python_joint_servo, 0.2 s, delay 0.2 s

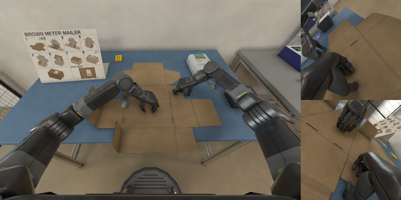R joints 62 32 -58 54 106 -77 -81, 550 -183 859, 0 14 -99, -1 99 14, 19, tips 17 23 106, 17 70 108, 6 43 74, -10 41 66, -21 40 59. L joints 52 25 -57 95 75 -73 -35, 427 10 878, 0 0 -100, -1 100 0, 27, tips 15 -26 124, 21 -68 125, 4 -68 125, -12 -69 122, -27 -71 109. Torso joints 316. Base. Head 0 50. Camera 78 0 1402, 63 0 -78, 0 -100 0
right.servo_j([1.079, 0.555, -1.019, 0.947, 1.848, -1.339, -1.417])
right.gripper.move(0.019)
right.move_thumb(0.017, 0.023, 0.106)
right.move_index(0.017, 0.070, 0.108)
right.move_middle(0.006, 0.043, 0.074)
right.move_ring(-0.010, 0.041, 0.066)
right.move_little(-0.021, 0.040, 0.059)
left.servo_j([0.902, 0.437, -0.994, 1.660, 1.315, -1.282, -0.606])
left.gripper.move(0.027)
left.move_thumb(0.015, -0.026, 0.124)
left.move_index(0.021, -0.068, 0.125)
left.move_middle(0.004, -0.068, 0.125)
left.move_ring(-0.012, -0.069, 0.122)
left.move_little(-0.027, -0.071, 0.109)
torso.move(0.316)
base.move(0.000, 0.000, 0.000)
head.move(0.001, 0.871)

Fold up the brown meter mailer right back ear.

right.servo_j([1.089, 0.551, -1.018, 0.972, 1.842, -1.339, -1.382])
right.gripper.move(0.018)
right.move_thumb(0.017, 0.024, 0.106)
right.move_ring(-0.010, 0.041, 0.065)
left.servo_j([0.877, 0.441, -0.999, 1.646, 1.311, -1.261, -0.630])
left.gripper.move(0.032)
left.move_thumb(0.014, -0.023, 0.125)
left.move_index(0.021, -0.073, 0.126)
base.move(0.000, 0.000, -0.001)
